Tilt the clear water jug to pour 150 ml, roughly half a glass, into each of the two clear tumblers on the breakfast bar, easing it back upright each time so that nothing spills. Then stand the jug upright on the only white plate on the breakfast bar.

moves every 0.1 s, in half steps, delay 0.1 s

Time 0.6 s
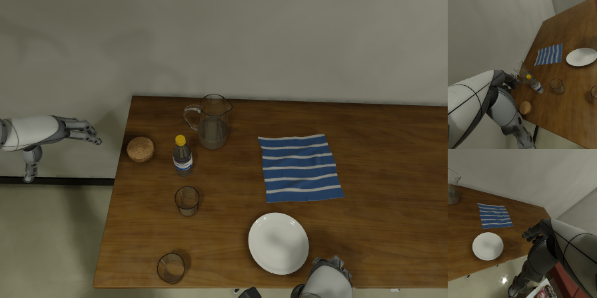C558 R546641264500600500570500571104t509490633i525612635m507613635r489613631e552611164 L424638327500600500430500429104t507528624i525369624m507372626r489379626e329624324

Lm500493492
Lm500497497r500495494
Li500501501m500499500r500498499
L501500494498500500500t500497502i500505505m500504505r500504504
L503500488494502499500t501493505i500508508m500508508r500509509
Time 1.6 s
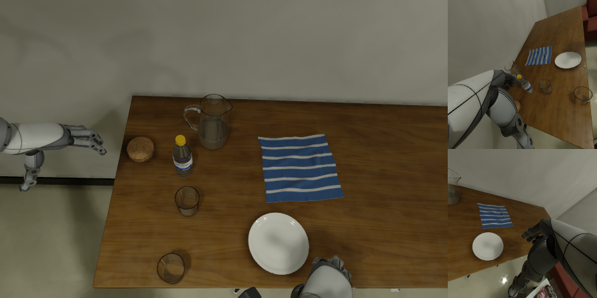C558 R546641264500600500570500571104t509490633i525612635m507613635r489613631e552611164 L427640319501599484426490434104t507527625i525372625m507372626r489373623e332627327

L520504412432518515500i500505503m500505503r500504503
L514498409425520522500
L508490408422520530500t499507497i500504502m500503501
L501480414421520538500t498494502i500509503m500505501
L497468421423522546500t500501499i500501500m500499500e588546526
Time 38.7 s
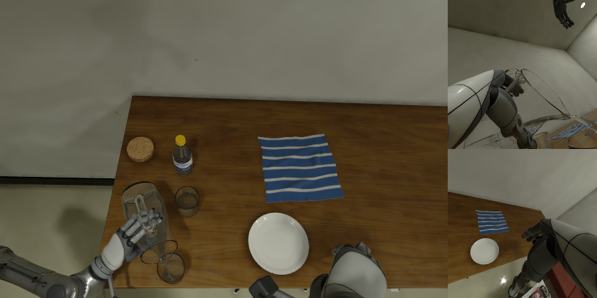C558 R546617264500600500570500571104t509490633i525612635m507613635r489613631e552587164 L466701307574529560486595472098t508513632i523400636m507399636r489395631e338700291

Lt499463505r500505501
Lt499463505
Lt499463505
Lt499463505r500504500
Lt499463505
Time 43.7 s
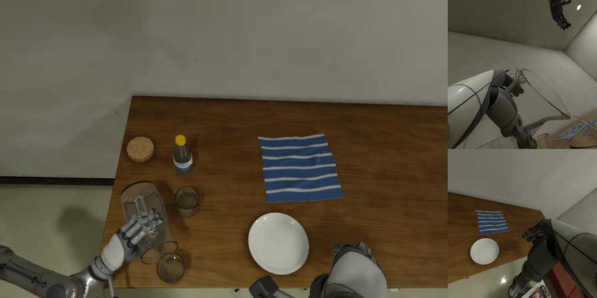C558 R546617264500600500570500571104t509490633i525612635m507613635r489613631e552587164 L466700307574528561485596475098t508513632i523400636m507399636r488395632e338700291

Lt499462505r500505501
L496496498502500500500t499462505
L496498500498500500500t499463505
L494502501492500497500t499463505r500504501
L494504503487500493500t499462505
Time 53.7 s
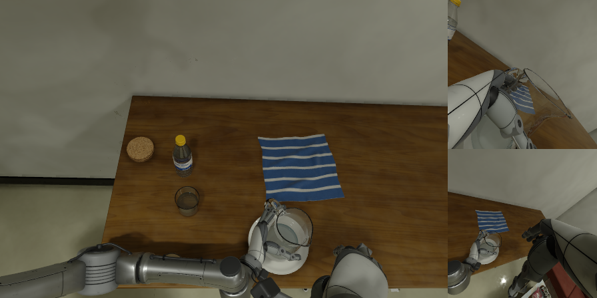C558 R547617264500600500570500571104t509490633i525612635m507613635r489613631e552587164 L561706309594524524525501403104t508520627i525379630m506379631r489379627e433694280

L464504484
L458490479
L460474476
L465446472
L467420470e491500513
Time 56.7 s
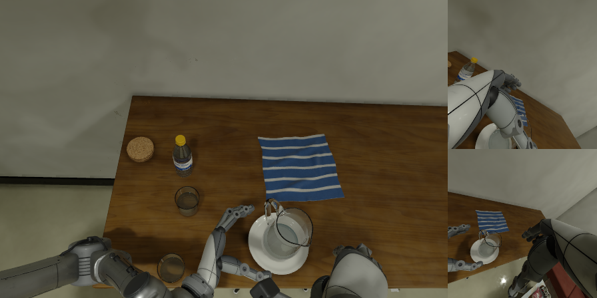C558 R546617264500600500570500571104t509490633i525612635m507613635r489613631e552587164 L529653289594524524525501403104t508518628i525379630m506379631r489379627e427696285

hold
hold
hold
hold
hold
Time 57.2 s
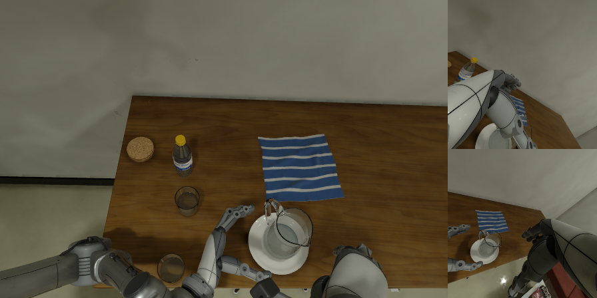C558 R546617264500600500570500571104t509490633i525612635m507613635r489613631e552587164 L529654289594524524525501403104t508518628i525379630m506379631r489379627e427696285

hold
hold
hold
hold
hold
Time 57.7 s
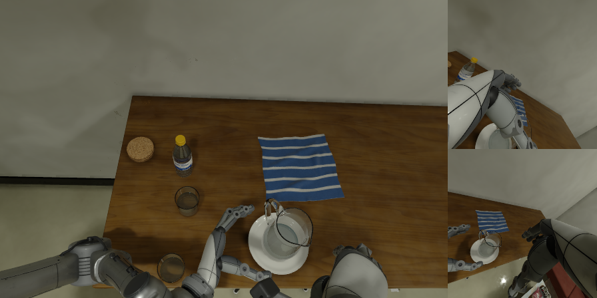C558 R546617264500600500570500571104t509490633i525612635m507613635r489613631e552587164 L529654289594524524525501403104t508518628i525379630m506379631r489379627e427696285

done
